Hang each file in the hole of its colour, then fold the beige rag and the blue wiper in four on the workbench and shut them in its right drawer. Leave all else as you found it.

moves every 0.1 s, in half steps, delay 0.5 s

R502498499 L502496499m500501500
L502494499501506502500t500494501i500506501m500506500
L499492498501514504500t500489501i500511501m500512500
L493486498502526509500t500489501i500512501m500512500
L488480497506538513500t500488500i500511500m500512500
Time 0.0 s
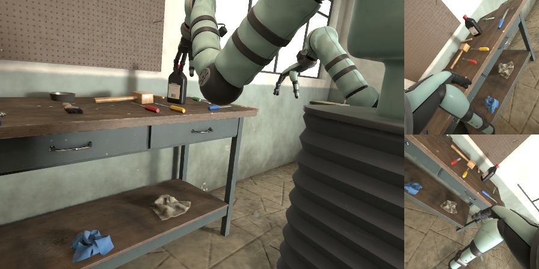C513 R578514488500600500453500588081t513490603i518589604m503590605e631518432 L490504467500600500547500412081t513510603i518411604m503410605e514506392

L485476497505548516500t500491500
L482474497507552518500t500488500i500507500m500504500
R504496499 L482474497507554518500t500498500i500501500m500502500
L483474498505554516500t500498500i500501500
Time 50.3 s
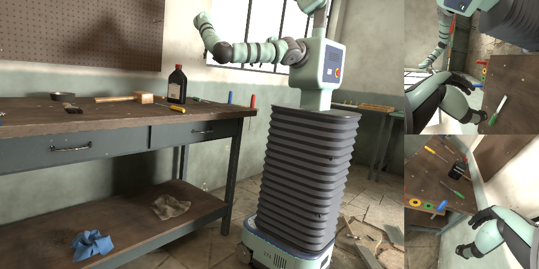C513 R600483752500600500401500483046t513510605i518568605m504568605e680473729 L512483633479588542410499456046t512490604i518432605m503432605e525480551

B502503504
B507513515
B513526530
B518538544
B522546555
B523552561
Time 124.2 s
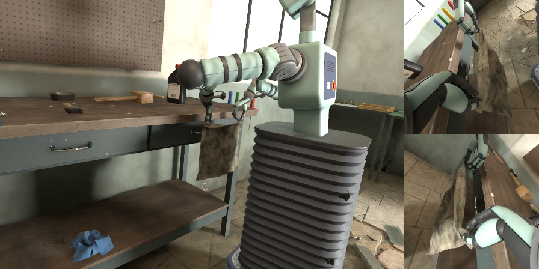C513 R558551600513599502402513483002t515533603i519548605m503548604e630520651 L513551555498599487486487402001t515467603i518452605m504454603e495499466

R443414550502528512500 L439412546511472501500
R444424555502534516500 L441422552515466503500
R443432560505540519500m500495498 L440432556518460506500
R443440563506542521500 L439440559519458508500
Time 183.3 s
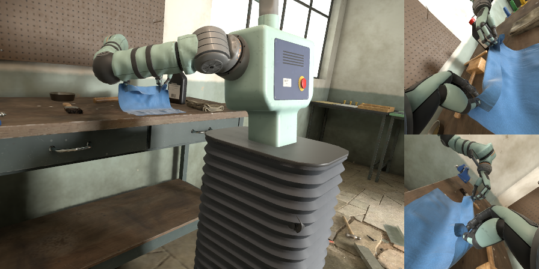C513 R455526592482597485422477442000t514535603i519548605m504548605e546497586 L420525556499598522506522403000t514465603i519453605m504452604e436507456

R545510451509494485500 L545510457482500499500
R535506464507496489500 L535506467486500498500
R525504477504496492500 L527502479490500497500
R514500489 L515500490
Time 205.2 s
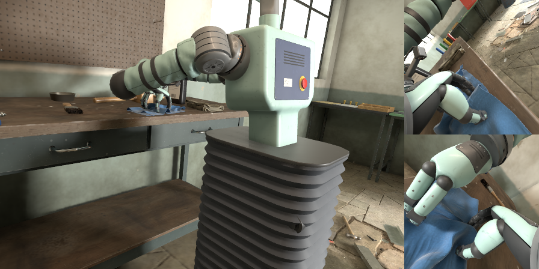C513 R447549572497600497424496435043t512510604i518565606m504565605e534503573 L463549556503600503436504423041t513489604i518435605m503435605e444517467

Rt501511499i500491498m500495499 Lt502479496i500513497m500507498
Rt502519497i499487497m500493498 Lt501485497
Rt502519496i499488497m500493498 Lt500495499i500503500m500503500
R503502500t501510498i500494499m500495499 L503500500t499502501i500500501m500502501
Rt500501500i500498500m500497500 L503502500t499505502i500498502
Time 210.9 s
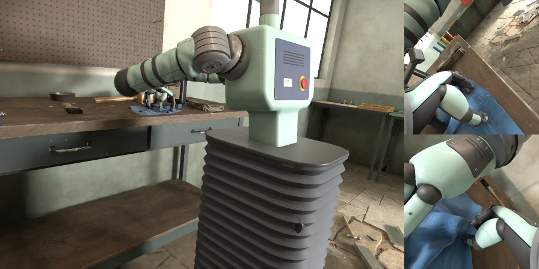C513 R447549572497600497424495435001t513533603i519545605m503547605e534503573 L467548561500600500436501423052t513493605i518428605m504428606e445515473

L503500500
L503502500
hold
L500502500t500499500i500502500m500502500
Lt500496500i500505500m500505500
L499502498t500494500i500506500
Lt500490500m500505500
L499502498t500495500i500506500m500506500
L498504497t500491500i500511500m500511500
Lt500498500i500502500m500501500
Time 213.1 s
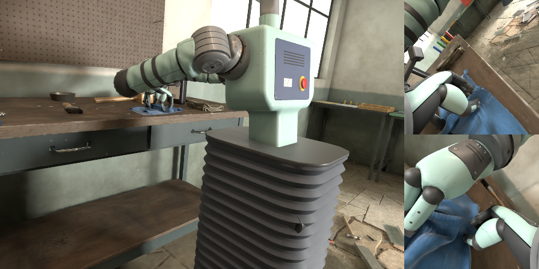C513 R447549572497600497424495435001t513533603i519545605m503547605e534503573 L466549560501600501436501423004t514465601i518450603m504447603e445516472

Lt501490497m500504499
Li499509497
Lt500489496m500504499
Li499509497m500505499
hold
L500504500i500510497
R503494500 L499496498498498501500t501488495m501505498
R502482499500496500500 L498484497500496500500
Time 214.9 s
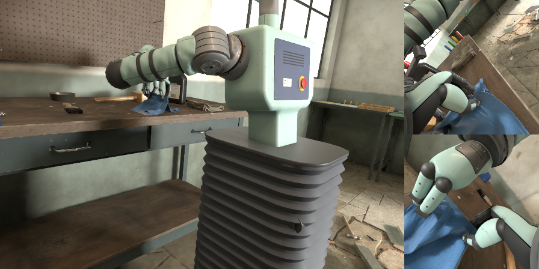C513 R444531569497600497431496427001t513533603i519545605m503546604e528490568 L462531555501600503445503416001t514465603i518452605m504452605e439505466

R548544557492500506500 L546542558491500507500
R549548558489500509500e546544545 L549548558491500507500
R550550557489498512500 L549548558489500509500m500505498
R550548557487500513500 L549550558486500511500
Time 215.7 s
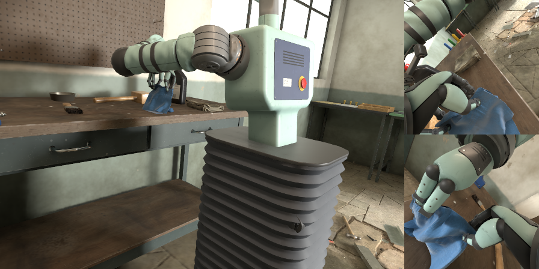C513 R452528579490599489433485428001t513533603i519546605m503546604e540497580 L470529565496600494446493416001t514466603i518452605m504452605e445500482

R531530532489500512500 L527532534486500511500
R521518519492500509500 L519520523492500509500
R510508510495500504500 L512508511497500505500
hold
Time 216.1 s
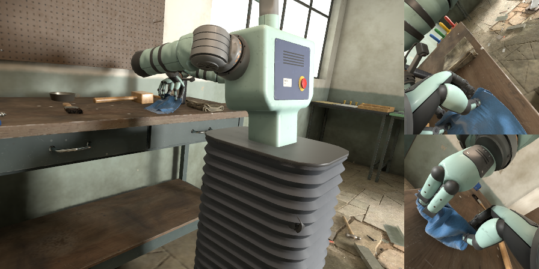C513 R461539591479595478435470430001t513533603i519546605m503546604e547506584 L479540577488597481447478418001t514466603i518452605m504453605e459499499

R503498498
hold
L504498499
hold
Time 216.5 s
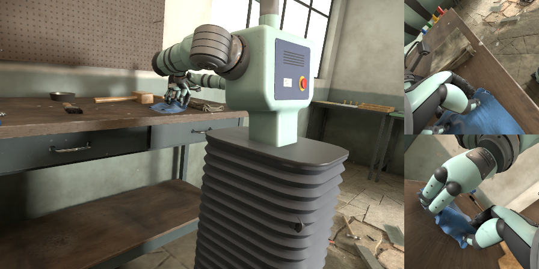C513 R466545598472591470438459433000t513533603i519546605m503546604e547507583 L484546584482594471449466421001t514466603i518452605m504453605e471497507

hold
hold
R505496496
hold
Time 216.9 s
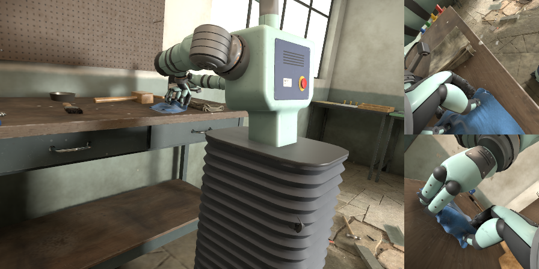C513 R466546598472591470438459433000t513533603i519546605m503546604e547507583 L484546584481594472449466421001t514466603i518452605m504453605e471497507

hold
hold
R503496500t501513495i498490496m500496498 Lt501487495i499510496m500504498
R504496502t500502499i499500499m500504500 L506496501t500498499i500500499m500496500
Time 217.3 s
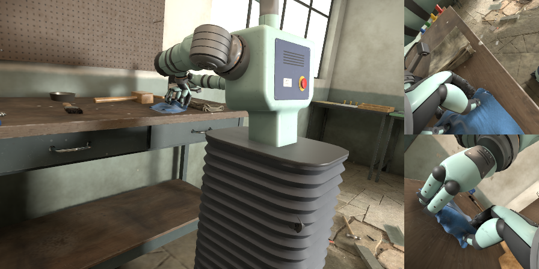C513 R466546597472591470438459433000t513533603i519546605m503546604e547508583 L484546584481594472449466421001t514466603i518452605m504453605e471497507

R507496502t499487501i499514500m500515501 L507494502t499514502i500487501m500486501
R507494502t500479502i500520501m500516501 L507494505t499522501i500482500m500484500
R508494504t500479501i500519500m500516500 L507494505t499522501i500482500m500485500
R508494504t500487500m500509500 L507494502t500513500i500490500
R508494504t500495500i500504500 L507494502t500505500i500497500
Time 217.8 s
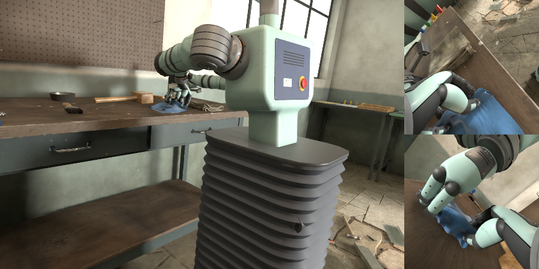C513 R466546598472591470438459433001t513533603i518546605m503546604e547507583 L484546584481594472449466421001t514466603i517452605m504452605e471497507

R507496502498498501500i500501500 L507494505
R505496503 L507496505
R505494503 L508494504
R508488504503500500500 L505488503502500499500
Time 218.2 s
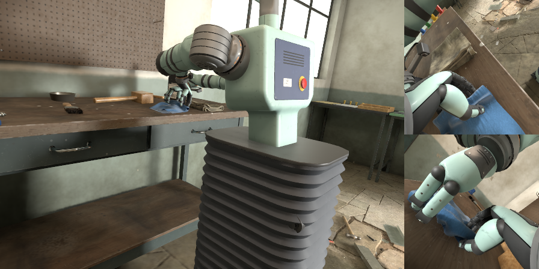C513 R467545599472591470438459433037t513515605i518565605m503564605e547507584 L485545585482594472449466421038t513486604i518435605m504436605e472497508

R509480505504500499500 L505480503503500498500
R510460503508500494500 L508460504509500495500
R507436502511500488500 L507438502515500490500
R501416494518500483500 L501416494520500487500
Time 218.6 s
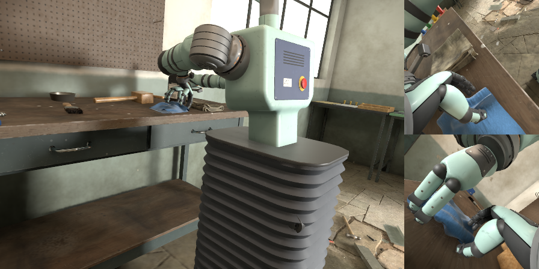C513 R468545600472591469439458433042t513512605i518567605m503566605e545505583 L486545586482594471449466421042t513488604i518434605m504433605e474496509

R494404487522500480500 L493406488526500484500
R491412482521500481500 L489414483523500484500
R491430482516500485500 L491432482518500488500
R497460490509500493500 L497462490509500493500
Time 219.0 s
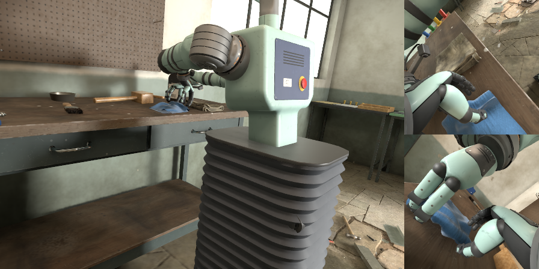C513 R469539601475593473437463431042t513512605i518567605m503566605e549503586 L487539587485596476448472419042t513488604i518434605m504433605e470494507

L500488497503500498500
hold
R504498502 L504498502
hold
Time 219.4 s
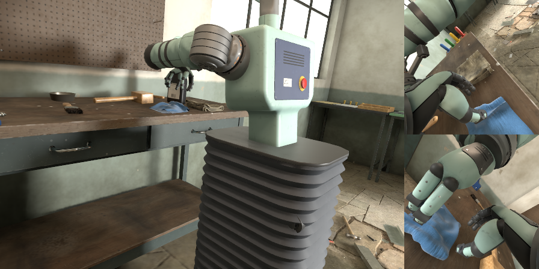C513 R467521599489599488433483427042t513512605i518567605m503566605e547492587 L485520585495600493446492416042t513488604i518434605m504433605e459491500

hold
R506498498t500497500i500502500m500503500 L495494484
R512500498500502500500t500494500i500506500m500506500 L484492464
R518502496 L473488437
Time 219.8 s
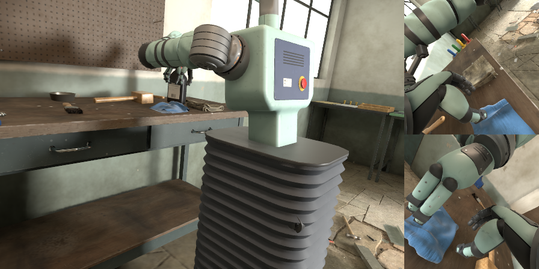C513 R467518598491599491433487427042t513512605i518567605m503566605e547491587 L485518584497600496446496416042t513488604i518434605m504433605e458491499

R523504494500502497500 L463486415499498498500t500498500
R526504494500504497500 L456488402502494499500t500499500i500501500m500501500
R526504494502504499500 L456492397503486498500
R526506494502504499500 L460504392506474498500
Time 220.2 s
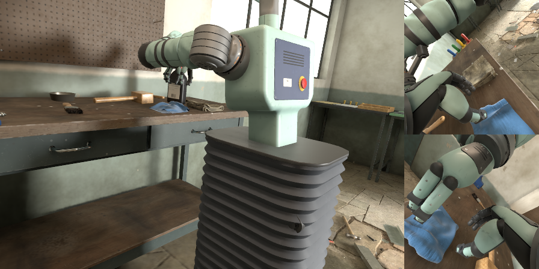C513 R467518598491599491433487427044t513511605i518568605m503568605e548492588 L484517582497600497446496416042t513488604i518434605m504433605e455492496

R528506493 L464514388510462497500
R528506493502502499500 L467520388512454496500
R527506496500504497500 L467522388513452494500
R526504494 L469522394513452494500e498514356
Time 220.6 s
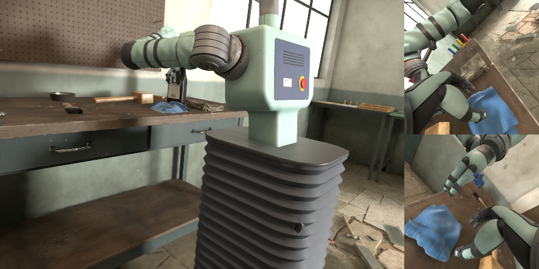C513 R472519597492599492431488429053t513506605i518572605m503572605e555496591 L474515563498600499449498414041t513487604i518434605m504434605e441494476

R525504496500502500500 L473522402512454496500
R519502498502502499500 L481516425510466497500
R514502499 L490510452506478498500
L495504478
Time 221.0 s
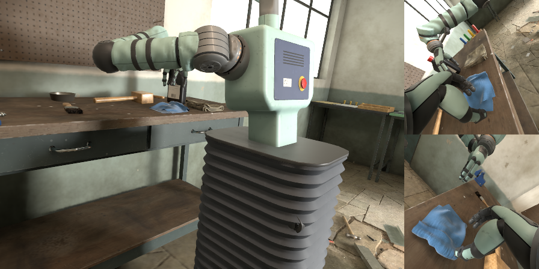C513 R477521596493600493429490430054t513506605i518572605m503572605e562499594 L466519539499600508477507403041t513487604i518434605m504434605e433498445

hold
hold
L503496500
hold
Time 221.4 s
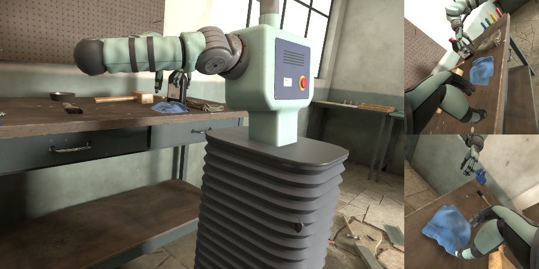C513 R481522595494600494428491431054t513506605i518572605m503572605e566500595 L460523520499599517506517402041t513487604i518434605m504434605e436498422

hold
L503496500
L501496502
R501498502
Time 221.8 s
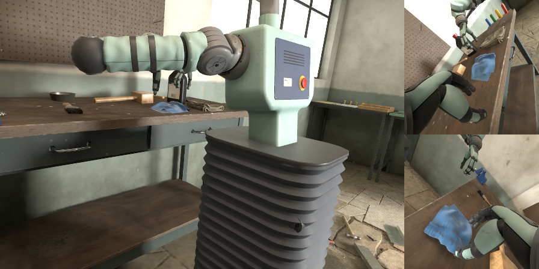C513 R481523595494600494428491431054t513506605i518572605m503572605e566500595 L460524519499599517509517402041t513487604i518434605m504434605e436497421

hold
hold
R504496499
R503504498498502501500
R499516496497502505500
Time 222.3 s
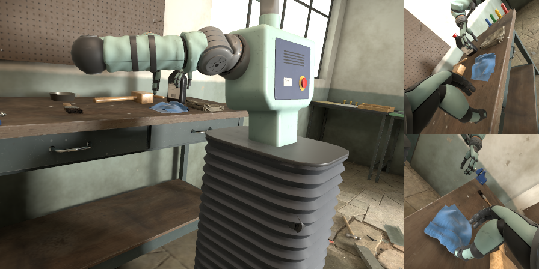C513 R481523595494600494428491431054t513506605i518572605m503572605e566500595 L460524519499599517509517402041t513487604i518434605m504434605e436497421

R494534492493500508500
R490550487492500509500
R490558487492500509500
R493558491495500507500
R498552494498500504500
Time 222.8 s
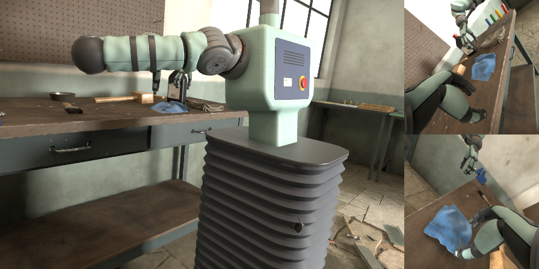C513 R481524595493600493427490432054t513506605i518572605m503572605e566502595 L460524519499599517509517402041t513487604i518434605m504434605e436497421

R499544496
R502536499
R502524499
R502512499
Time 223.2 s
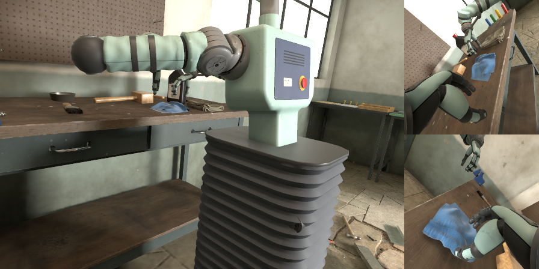C513 R479534593488598488428483433054t513506605i518572605m503572605e566509593 L460524519499599517509517402041t513487604i518434605m504434605e436497421

hold
hold
hold
R503498500
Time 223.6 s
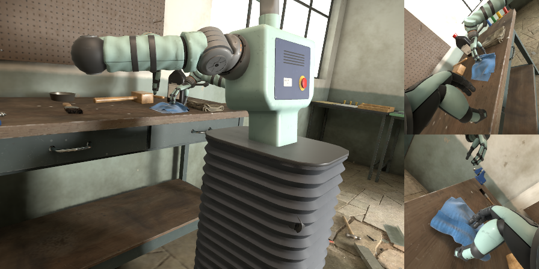C513 R478545592486598487428481433054t513506605i518572605m503572605e566516590 L460524519499599517509517402041t513487604i518434605m504434605e436497421

hold
R502500499
hold
Rt500501500i500499500
R502498499t500506500i500495500m500498500
R499498496t500502500i500497500
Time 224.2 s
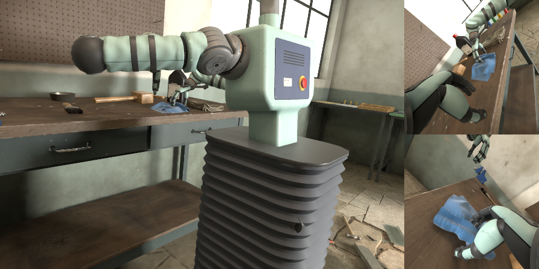C513 R478546592486598487428481433054t513506605i518572605m503572605e566516590 L460524519499599517509517402041t513487604i518434605m504434605e436497421

R499496496t500505500i500495500m500495500
R499496496t500508500i500491500m500490500
R499498496t500502500i500498500m500499500
R499496496t500507499i500495500m500498500
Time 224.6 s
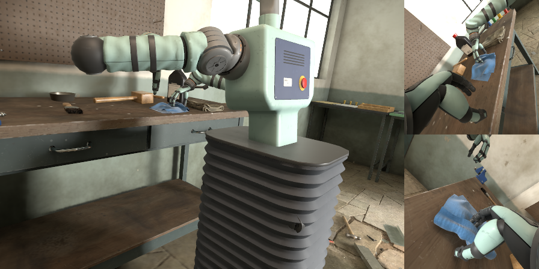C513 R477547591486598487428481433052t513507605i518571605m503572605e566516590 L460524519499599517509517402041t513487604i518434605m504434605e436497421

R499496496t500502500i500497500m500497500
R500500497t500508500i500490500m500489500
R502502499t500511500i500488500m500488500
R502502499t500511500m500488500
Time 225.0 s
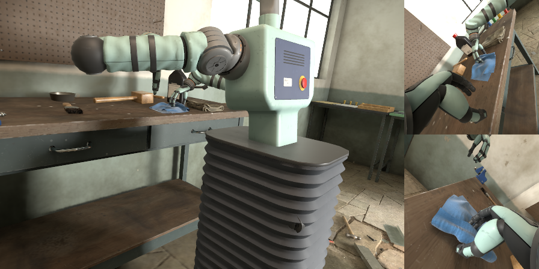C513 R477547590486598487428481433038t513514605i518564605m503565605e565516590 L460524519499599517509517402041t513487604i518434605m504434605e436497421

Rt500504500m500494500
Rt500503500i500497500m500496500
R503500500t500503499i500497499m500498499
Rt501511496i499492497m500496498
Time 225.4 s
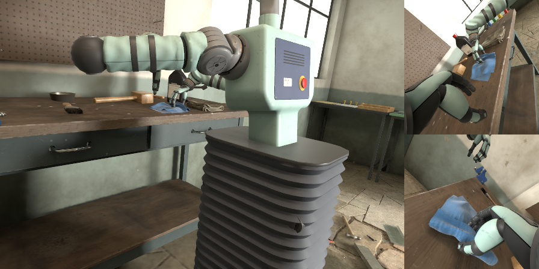C513 R476547590486598487428481433024t513520605i518556605m503558605e565517590 L460524519499599517509517402041t513487604i518434605m504434605e436497421

Rt502518493i499488495m501494497
R503498500t502517494i499489496m501494498
R503500500t501513496
Rm500497499
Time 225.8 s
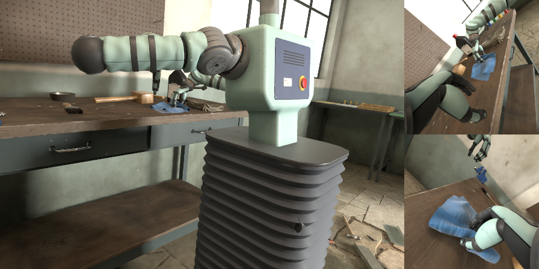C513 R476548590486598487428481433013t513526605i518551605m503551606e565517589 L460524519499599517509517402041t513487604i518434605m504434605e436497421

R502500499t501511496i500491497
Rt501508497i500493498m500497499
Rt500505499i500495499m500498500
R503500500t500503499i500496499m500499500
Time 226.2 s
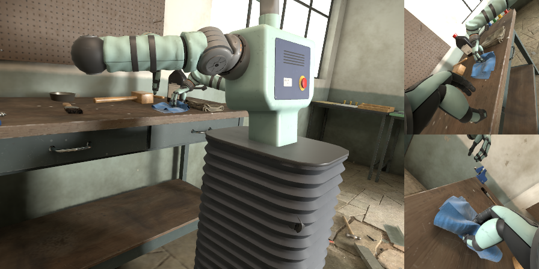C513 R476548590486598487428481433002t513533603i517547604m504547604e565517589 L460524519499599517509517402041t513487604i518434605m504434605e436497421

Rt500502500i500497500
Rt500507498i500494499m500498500
Rt501513495i499490496m500496498
Rt501516493i499488495m500495498
Rt501517493m500494498
Rm500495498
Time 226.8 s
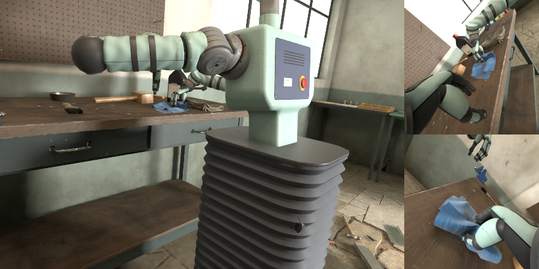C513 R476548590486598487428481433002t513532603i518546605m504547604e565517589 L460524519499599517509517402041t513487604i518434605m504434605e436497421

hold
Rm500495498
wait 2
R502490499502500499500
R500476497503500498500
R496456495505500496500
R494440492505500493500
R493430485507500492500t502517493
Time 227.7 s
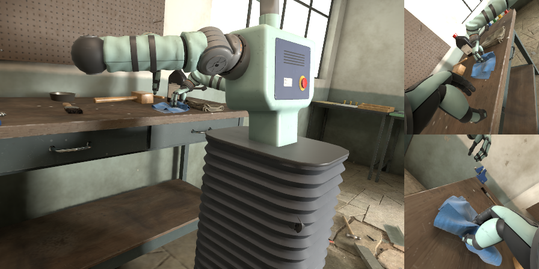C513 R476548590486598487428481433001t513532604i517546605m503545605e565517589 L460524519499599517509517402041t513487604i518434605m504434605e436497421

R490424477507504492500
R487422464507508492500
R484420454507510492500
R483420447507512492500
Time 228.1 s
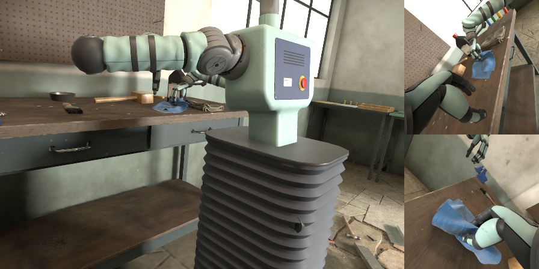C513 R475542589489599490428484433001t513532604i517546605m503545605e564514590 L459524519499599517509517402041t513487604i518434605m504434605e436497421

R491426443505514493500
R514442443503512495500
R540460445502512496500
R569476445502510499500
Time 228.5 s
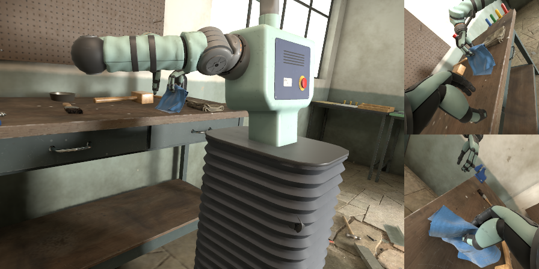C513 R471524581495600496424494436001t513532604i517546605m503545605e559501592 L460524519499599517509517402041t513487604i518434605m504434605e436497421

R590490446500508500500i499488495
R599498447497508500500
R599500447497510500500
R593498449499508498500
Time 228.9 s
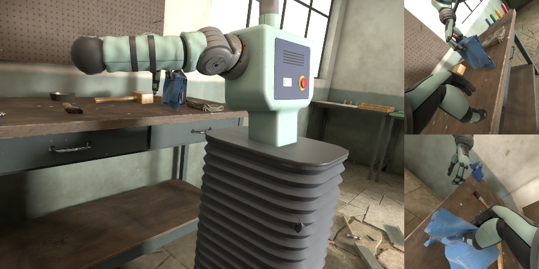C513 R473511569500600500417500444001t513532604i517545605m503545605e560492594 L459524519499599517509517402041t513487604i518434605m504434605e436497421

R585498453499506498500i501488495
R565498463499506498500
R544498478
R523498490t502518493
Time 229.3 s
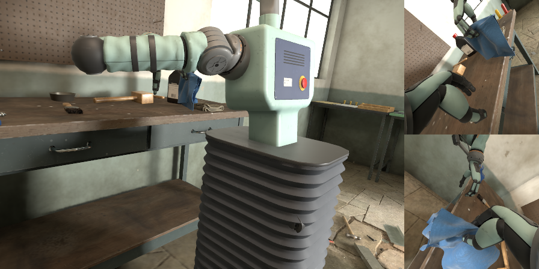C513 R493511557499600501413499450001t512532604i516545605m503545605e576491599 L460524519499599517509517402041t513487604i518434605m504434605e436497421

R509498498499500498500
R503498500
Rm501495498
hold
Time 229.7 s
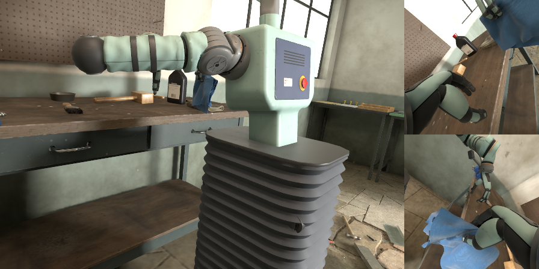C513 R507510549499600501411500454001t513532604i517545605m503545605e584488601 L460524519499599517509517402041t513487604i518434605m504434605e436497421

hold
Rm500494497
hold
hold
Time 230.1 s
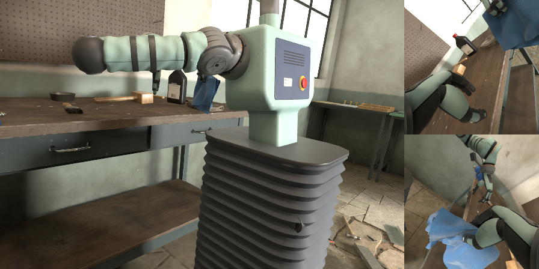C513 R508511549500600500411500454001t513532604i517545605m503545605e586487601 L459524519499599517509517402041t513487604i518434605m504434605e436497421

Ri499487495
hold
hold
hold
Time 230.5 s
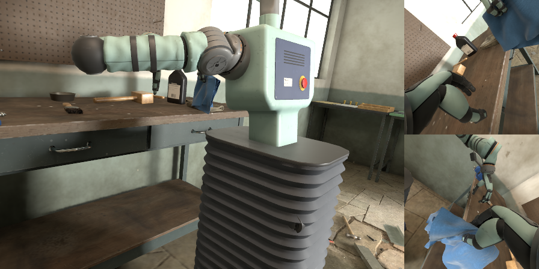C513 R508511549500600500411500454001t513532604i517545605m504545605e586487601 L460524519499599517509517402041t513487604i518434605m504434605e436497421

hold
hold
hold
hold
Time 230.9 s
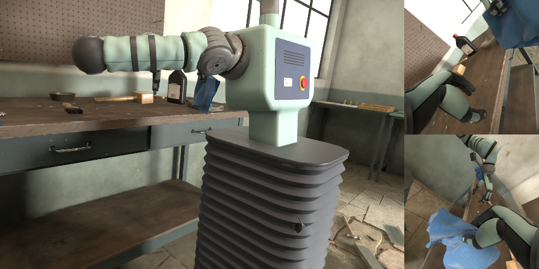C513 R508511549500600500411500454001t513531604i517545605m504545605e586487601 L460524519499599517509517402041t513487604i518434605m504434605e436497421

hold
hold
hold
hold
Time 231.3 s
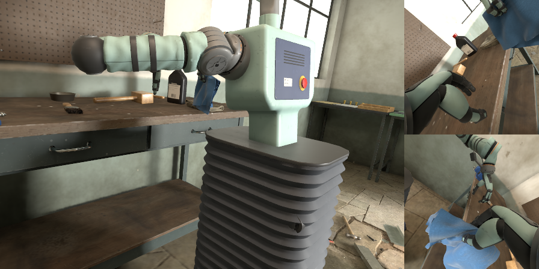C513 R508511549500600500411500454001t512531604i517545605m504545605e586487601 L460524519499599517509517402041t513487604i518434605m504434605e436497421

hold
hold
B500498500
B499493502
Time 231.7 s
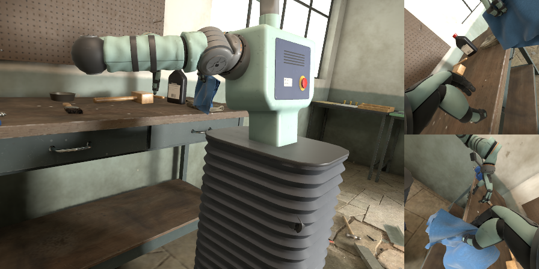C513 R508511549500600500411500454001t512531604i517545605m504545605e586487601 L460524519499599517509517402041t513487604i518434605m504434605e436497421

B497484506
B496474510
B495465513
B494457516
B493450518
B493445521
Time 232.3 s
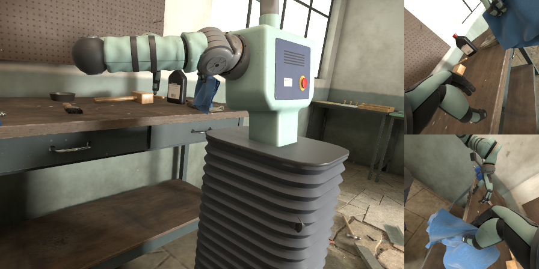C513 R509511549500600500411501454001t513531604i517545605m504545605e588487603 L460524519499599517509517402041t513487604i518434605m504434605e439497422

B492440523
B491435524
L502496506500498500500 B491433524
B491433525
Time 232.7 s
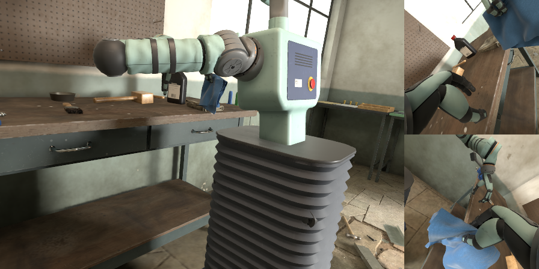C513 R519510557500600500414500450001t513531604i517545605m504545605e596487615 L472524525498599517514517402041t513487604i518434605m504434605e456497428

B491434525
B492436524
B492438523
B493442522
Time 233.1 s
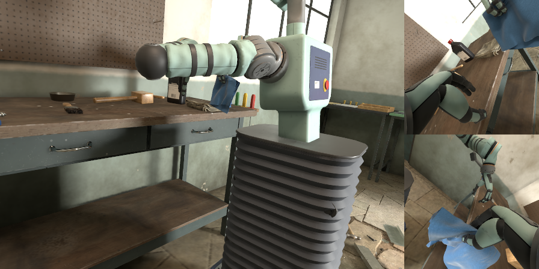C513 R535511571500600500417500444001t513531604i516545605m504545605e607488635 L491523536497599517520517404041t513487604i518434605m504434605e481498438

B493449520
B493455516
L493500485 B495464513
B496473510
